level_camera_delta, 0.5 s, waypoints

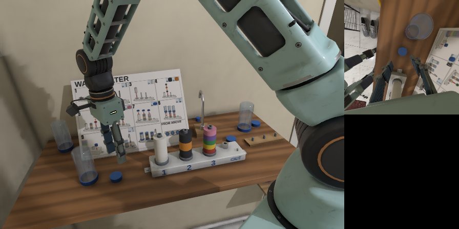R -196 399 528, 1 100 0, -65 1 76, 60. Base. Camera 1367, -2 47 88, 100 5 0

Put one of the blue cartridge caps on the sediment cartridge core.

R484542497500500501500 B500500500
